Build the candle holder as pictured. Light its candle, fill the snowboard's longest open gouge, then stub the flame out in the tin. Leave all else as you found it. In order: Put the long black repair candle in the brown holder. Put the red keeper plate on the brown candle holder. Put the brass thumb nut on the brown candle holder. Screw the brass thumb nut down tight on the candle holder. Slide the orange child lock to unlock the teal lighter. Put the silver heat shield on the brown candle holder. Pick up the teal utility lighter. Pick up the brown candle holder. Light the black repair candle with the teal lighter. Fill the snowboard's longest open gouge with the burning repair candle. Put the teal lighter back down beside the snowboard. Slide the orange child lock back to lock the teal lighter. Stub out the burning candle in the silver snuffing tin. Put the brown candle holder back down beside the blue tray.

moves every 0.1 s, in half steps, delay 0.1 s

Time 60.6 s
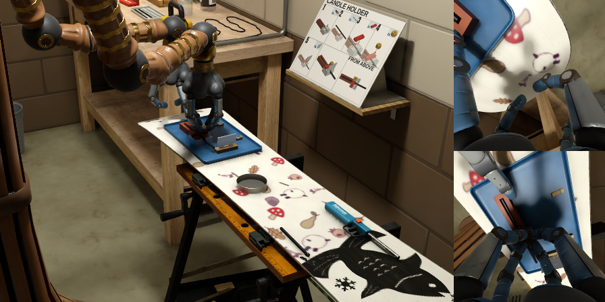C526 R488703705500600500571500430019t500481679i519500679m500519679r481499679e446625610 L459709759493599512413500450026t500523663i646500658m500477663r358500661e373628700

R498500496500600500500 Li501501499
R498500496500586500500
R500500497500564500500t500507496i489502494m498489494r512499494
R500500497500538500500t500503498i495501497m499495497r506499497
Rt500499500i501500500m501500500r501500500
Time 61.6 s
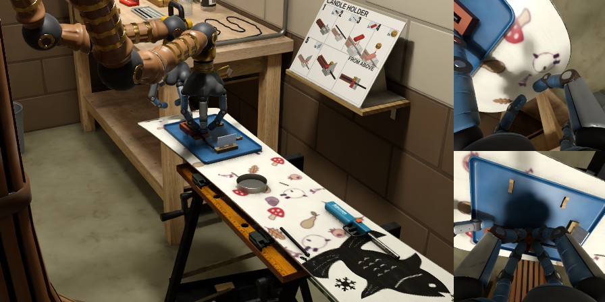C526 R488703705499600500499500400024t500478679i522500679m500522679r478500680e442624611 L459710759493599512413500450026t500523663i646500657m500477663r358500661e373628700

Ri503500500r497500500
Rt500499500m500502500 Li498500501
hold
R500494497501488498500r500500499 Li498500502
R500486497501470498500 Li505500495
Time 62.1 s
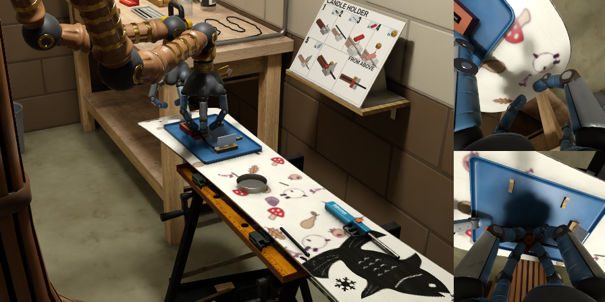C526 R488703705500600500501500400030t500475679i525500679m500525679r475500679e442624611 L459709759493599512413500450026t500523663i640500663m500477663r358500661e373628700

R500486497500444500500 Li505500496
R500490497500418500500 Li505500496
R500494497500402500500
R500498497500400500500 Li504500496
R500498497500400500500
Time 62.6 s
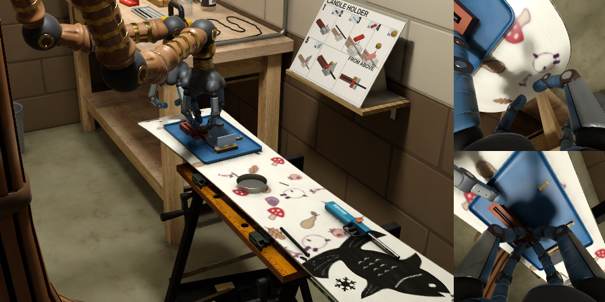C526 R488700705500600500564500423030t500475679i525500679m500525679r475500678e444625609 L459709759493599512413500450026t500523663i644500659m500477663r358500661e373628700

R500498497500400500500 Li501500499
R500498497500400500500e510498503
R501498496500400500500
R500498497500398500500
R500498497500398500500
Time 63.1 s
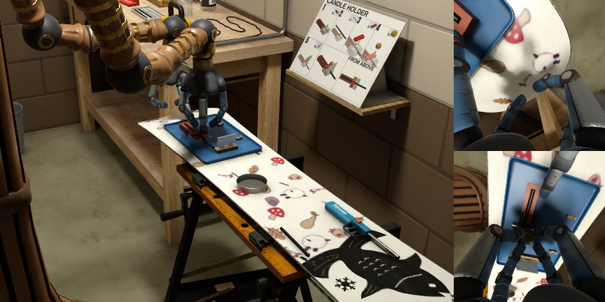C526 R488700704500600500600500508030t500475679i525500679m500525679r475500678e447625608 L459709759493599512413500450026t500523663i646500657m500477663r358500661e372628700

R500498497500400500500
R501498498500400500500
R500498497500400500500
R500498497500400500500
R500498497500400500500
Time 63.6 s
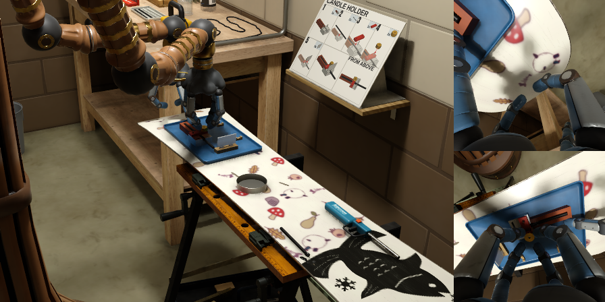C526 R488700704501600500550500587030t500475679i525500679m500525679r475500678e451625607 L459709759493599512413500450026t500523663i646500658m500477663r358500661e372628700

R500498497500400500500
R500498497500400500500
R500498497499400502500
R500498497500400500500
R500498497500398500500
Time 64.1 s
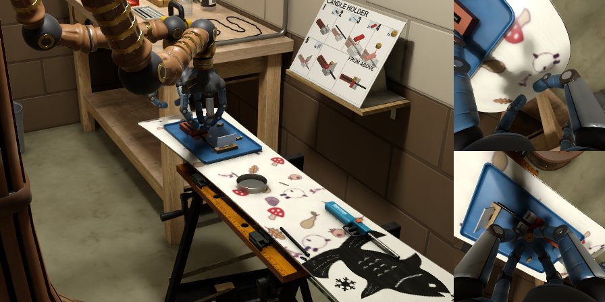C526 R488700705500600500458500591030t500475679i525500679m500525679r475500678e455625605 L459709759493599512413500450026t500523663i646500658m500477663r358500661e372628700

R500498497500398500500
R500498497500400500500
R500498497502400501500
R501496498502400501500
R501496498500400500500
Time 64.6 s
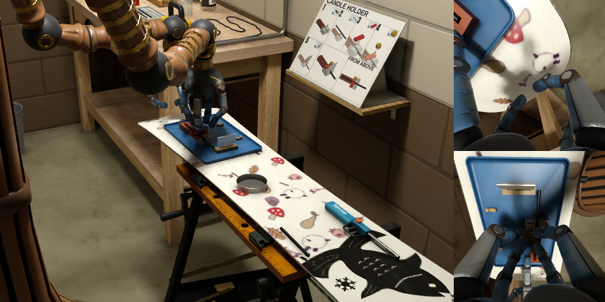C526 R488700705500600500401500517030t500475679i525500679m500525679r475500678e460624604 L459709759493599512413500450026t500523663i646500658m500477663r358500661e372628700

R500498497500400500500
R498502496500400500500
R500502497500404500500
R500506497502422501500
R500510497502446501500t500503500i497500500m500497500r502500500
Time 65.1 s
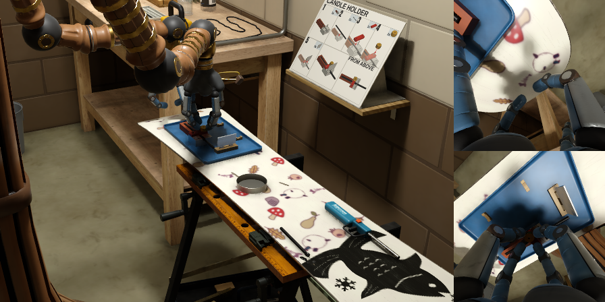C526 R488701705500600499427500432030t500475679i525500679m500525679r475500678e465623603 L459709759493599512413500450026t500523663i646500658m500477663r358500661e372628700

R501510496500472500500t500505500i495500500m500495500r504500500
Rt500505500
Rt500505500i495500500m500495500r504500500
Rt500500499i495500500m500495500r505500500
Rt500499500i495500500m500499500r500501500
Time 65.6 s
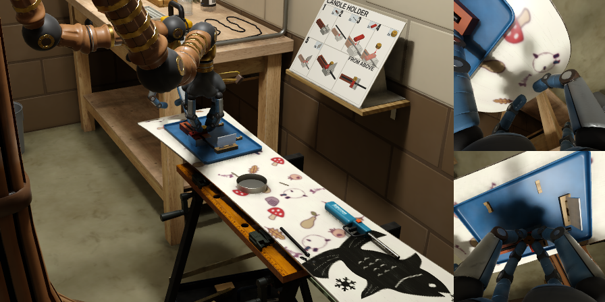C526 R488703705500600499441500419021t500480680i520500679m500521680r479500679e466623603 L459709759493599512413500450026t500523663i646500658m500477663r358500661e372628700

Rt500504498i496500498m500496497r504500498
R500500497t500508497i492501495m500492495r508500495
Rt500509496i490501493m500489494r511500494
R500500497502504501500t500507497i492500495m500491496r509500496
R500498497502520501500
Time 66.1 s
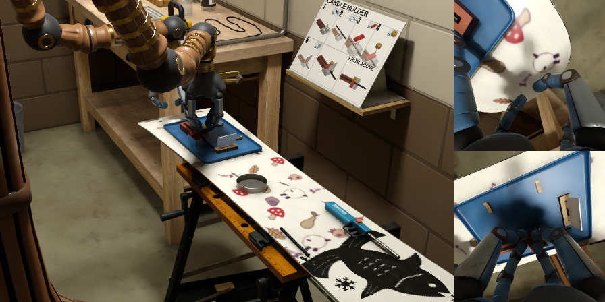C526 R488703705500600500440500420019t500481679i519500678m500520679r480500678e466623603 L459710759493599512413500450026t500523663i646500658m500477663r358500661e372628700

R498498496500540500500
R497500498498568499500t500507496i491500495m500489494r510500495
R498500499500590500500t500508496i489501495m500488494r511500494
R498498499500598500500i489501494
R498498499500600500500t500508496m499488494
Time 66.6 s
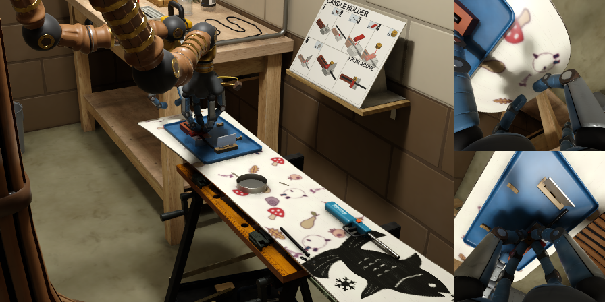C526 R488703705499600500406499466019t500481679i519499679m501520679r480501678e463623603 L459709759493599512413500450026t500523663i646500658m500477663r358500661e372628700

R498500499500602500500
R500500497500602500500m498488494
R500500497500600500500
R498500499498600499500
R498498499498600499500
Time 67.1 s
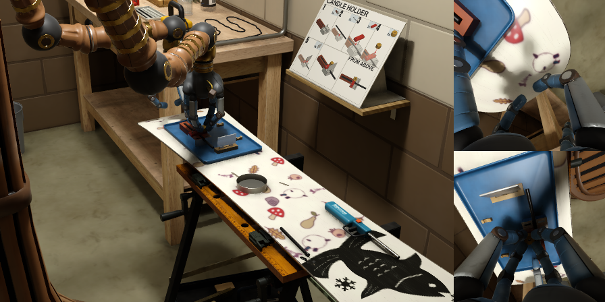C526 R488703705500600500418500558019t500481679i519500678m501520679r480501678e459624604 L459709759493599512413500450026t500523663i646500658m500477663r358500661e373628700

R498498499500600500500
R500500500500602500500
R501500498500602500500
R501498498500600500500
R500500497500600500500
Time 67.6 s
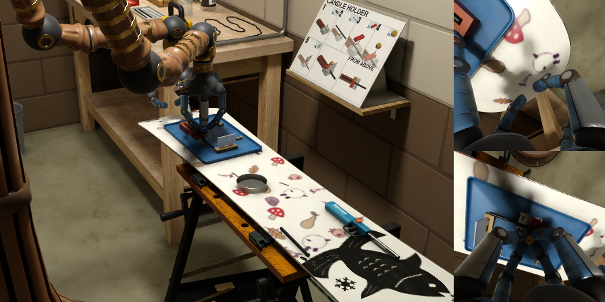C526 R488703705500600500501500600019t500481679i519500678m501520679r480500678e455625606 L459709759493599512413500450026t500523663i646499658m500477663r358500661e373628700

R501500498501600498500t500509496i490502495r510499495
R501500498501600498500
R500500497500600500500
R500500497500602500500e482496514 Li500501500
R500500497500602500500
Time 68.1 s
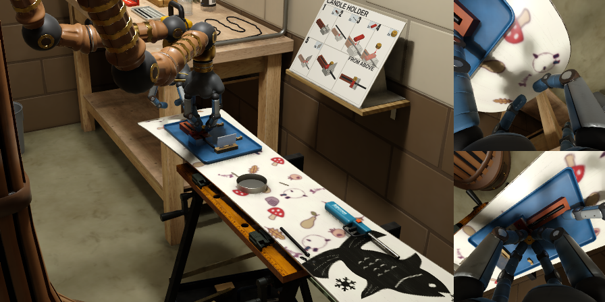C526 R488703705500600500582500557019t500481679i519500678m500520679r480500678e451625607 L459709759493599512413500450026t500523663i646499658m500477663r358500661e373628700

R500500497500600500500
R501500496500600500500
R501500496500600500500
R501500496500600500500
R501500496501602498500
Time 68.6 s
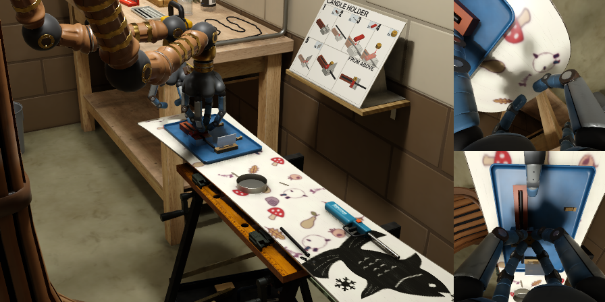C526 R488703705499600500594500465019t500481679i519500678m500520679r480500678e447625609 L459709759493599512413500450026t500523663i646500658m500477663r358500661e373628700

R501500496501602498500t501509495
R501500496500600500500
R501500496500600500500
R498500496500590500500
R498500496500568500500
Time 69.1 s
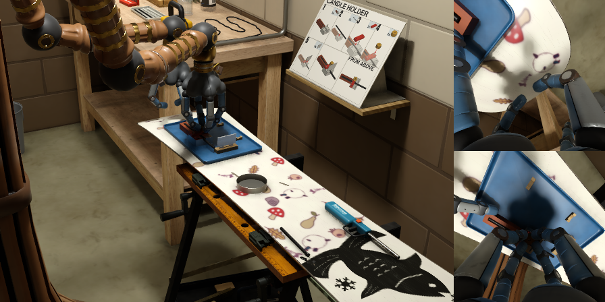C526 R489703705500600500526500403019t500482679i519500678m500520679r480500678e443624611 L459709759493599512413500450026t500523663i646500658m500477663r358500661e373628700

R498500496500544500500t500505497i495501497m500493496r506500497
Rt500501500i499500500m500499500r501500500
Rt500499500i501500500m500501500r499500500
R500500497t500498500i501500500m500502500r498500500
Rt500498499i502500499r498500499
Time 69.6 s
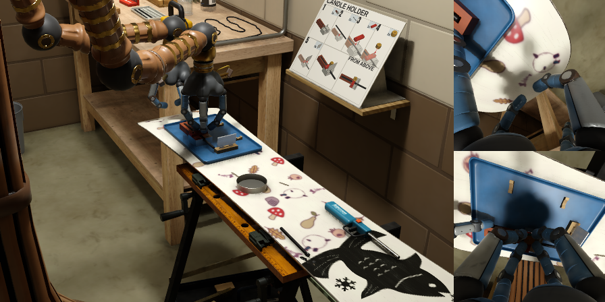C526 R488703705500600500499500400022t500480679i520500679m501521679r479500679e441624611 L459709759493599512413500450026t500523663i646500658m500477663r358500661e373628700

R500498497500500500500t500498500i503500500m500503500r497500500
Rt500496500i504500500m500504500r496500500
Rt500497500r498500500
hold
Rt500499500
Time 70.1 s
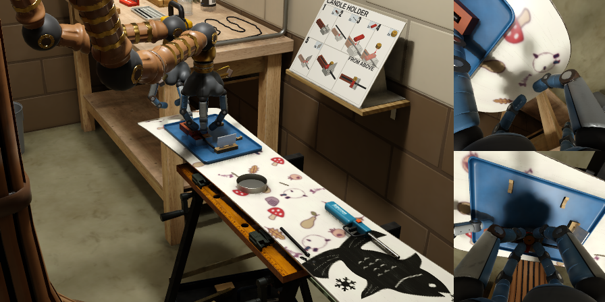C526 R488703704500600500499500400030t500475679i524500679m501525679r475500678e441624611 L459709759493599512413500450026t500523663i646500658m500477663r358500661e373628700

R498496499500490500500m499500500r500500501
R500490497500472500500r499500501
R501486498500450500500
R501488498500424500500
R500494497500406500500
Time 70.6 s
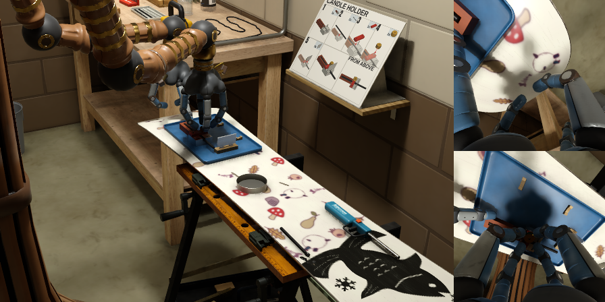C526 R488701705500600500527500404031t500475679i525500679m500526679r475500679e442624611 L459709759493599512413500450026t500523663i646500658m500477663r358500661e373628700

R498498496500402500500
R500498497500402500500
R500498497502400501500
R500498497502400501500
R500498497500402500500
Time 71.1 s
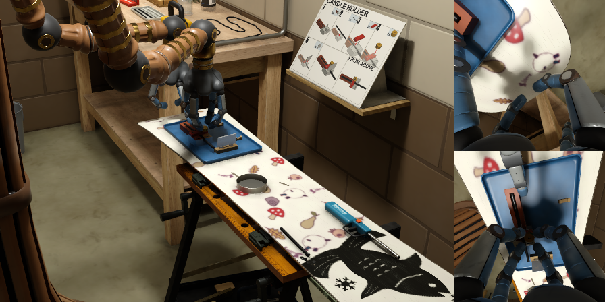C526 R488701705500600500594500465031t500475679i525500679m500526679r475500679e446625609 L459709759493599512413500450026t500523663i646500658m500477663r358500661e373628700

R500498497500402500500
R500498497500400500500
R500498497500400500500
R501498496500402500500
R500498497500402500500
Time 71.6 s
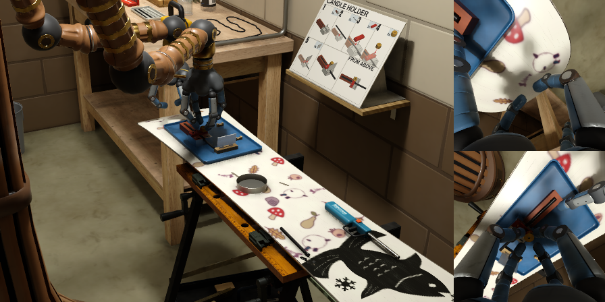C526 R488701705500600500583500556031t500475679i525500679m500526679r475500679e450625607 L459709759493599512413500450026t500523663i646500658m500477663r358500661e373628700

R500498497500402500500
R501498498500402500500
R500498497500400500500
R500498497500400500500
R500498497499402502500
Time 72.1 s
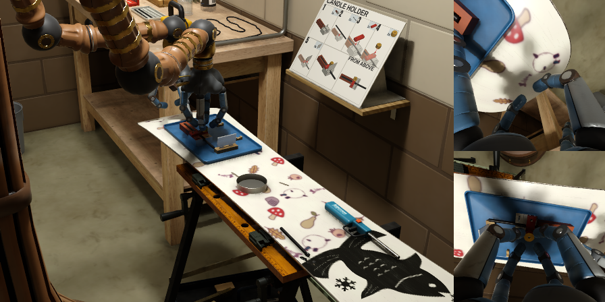C526 R488701705501600500503500600031t500475679i525500679m500526679r475500679e454625606 L459709759493599512413500450026t500523663i646500658m500477663r358500661e373628700

R500498497500402500500
R498498499502400501500
R500498497500400500500
R500496497500402500500
R500498497500402500500
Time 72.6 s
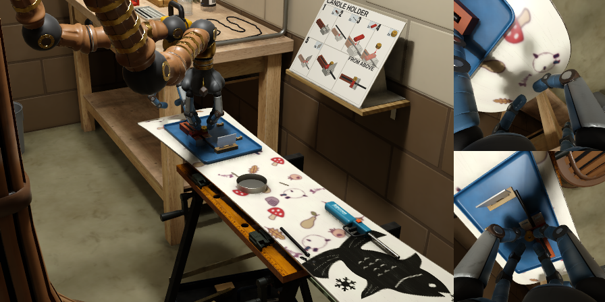C526 R488701705500600500421500561031t500475679i525500679m500526679r475500679e458624605 L459709759493599512413500450026t500523663i646500658m500477663r358500661e372628700

R501498498500402500500
R500498497500402500500
R500498497502400501500
R500500497502400501500e512496501
R500500497500402500500
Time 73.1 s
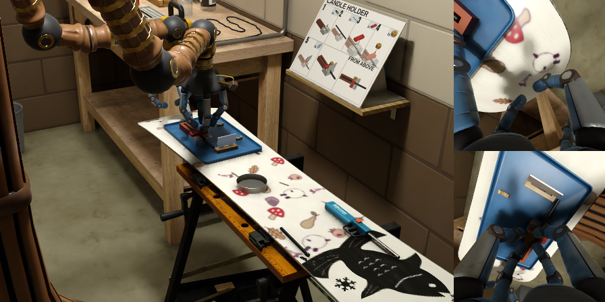C526 R488701705500600500404500471031t500475679i525500679m500526679r475500679e462623604 L459709759493599512413500450026t500523663i646500658m500477663r358500661e373628700

R497506498500420500500
R500510497500444500500t500502500i499500500m500498500r502500500
R501510496502468501500t500505500i495500500m500495500r506500500
Rt500505500m500495500
R500500497t500505500i495500500m500494500r506500500
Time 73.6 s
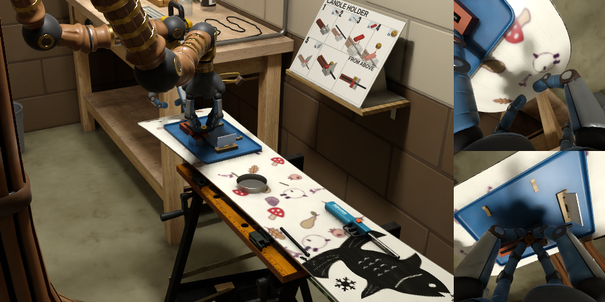C526 R488703705499600500434499425025t500478679i523500679m500523679r478500679e465623603 L459710759493599512413500450026t500523663i646500658m500477663r358500661e372628700

Rt500501500i499500500m500494500r506500500
Rt500502499i496500498m500497498r504500498
Rt500505497i492500496m500493495r508499495
Rt500509495i487500493m500489493r511500493
R501498498501500498500i487500493m500488493r512499493
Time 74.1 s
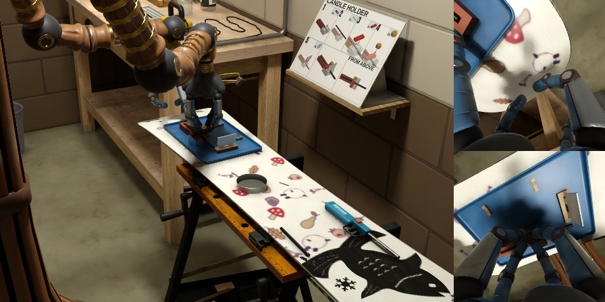C526 R488703705499600500434499425021t500480679i521500679m500520679r481500679e465623603 L459710759493599512413500450026t500523663i646500658m500477663r358500661e373628700

hold
Rm500489494 L498496496
R500498497500502500500
R500498497500516500500r511500494
R500496497500536500500
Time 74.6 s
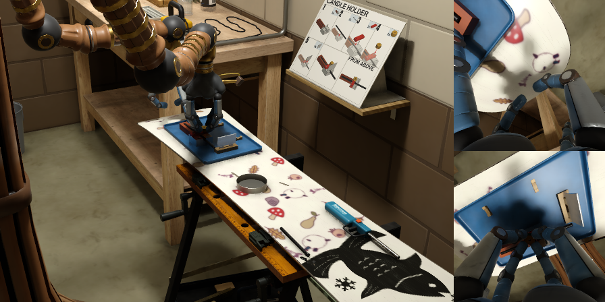C526 R488703705500600500432500426020t500480678i521500679m500520678r481500679e465623603 L459709759493599512413500450026t500523663i646500658m500477663r358500661e372628700

R500496497500562500500
R498498499500584500500
R500498497500596500500
R500498497500600500500
R500498497500600500500
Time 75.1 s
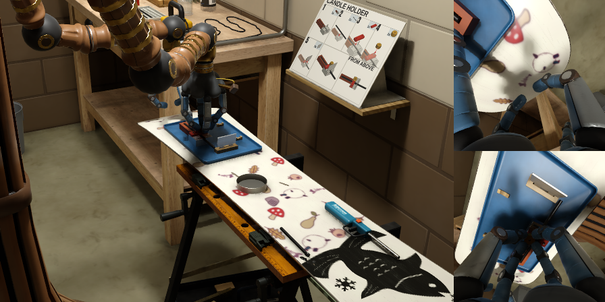C526 R488703705500600500401500488020t500480678i521500679m500520678r481500679e462624604 L459709759493599512413500450026t500523663i646500658m500477663r358500661e372628700

R500498497500598500500
R500496497500598500500
R500496497500600500500
R500498497500600500500
R500498497500598500500
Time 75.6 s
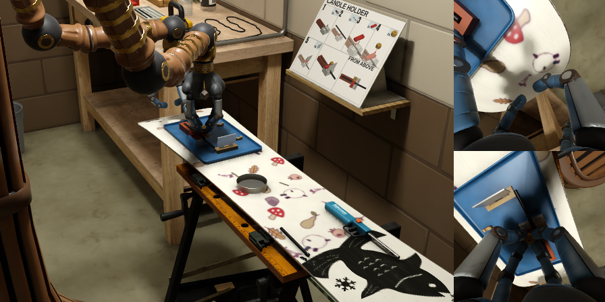C526 R488703705500600500433500574020t500480678i520500679m500520678r481500679e457624605 L459709759493599512413500450026t500523663i646500658m500477663r358500661e372628700

R500496497500598500500
R500496497500600500500
R500498497500600500500
R500498497500598500500
R500498497500598500500
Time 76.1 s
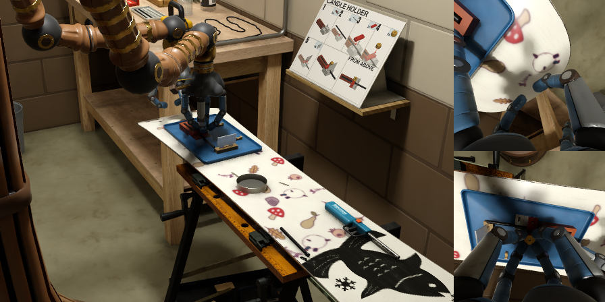C526 R488703705500600500520500598020t500480679i521500679m500520678r481501679e453625606 L459709759493599512413500450026t500523663i646500658m500477663r358500661e372628700

R500498497500600500500
R500496497500600500500
R500496497500598500500i487503494m499490495r511496494
R500498497500598500500
R500498497501600498500i488505494m497490495r511495494
